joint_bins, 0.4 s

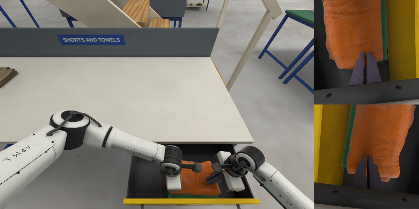R joints -12 39 -19 115 -138 86 -61, 263 -242 689, -7 19 -98, 100 0 -7, 4. L joints 61 2 -113 91 -118 62 10, 264 -76 687, -7 -12 -99, -100 -1 7, 5. Torso joints 390. Base. Head 0 49. Camera 148 0 1356, 65 0 -76, 0 -100 0

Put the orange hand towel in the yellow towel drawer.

129 127 126 122 126 124 126 14 125 126 127 122 128 126 125 3 128 128 128 128 128 128
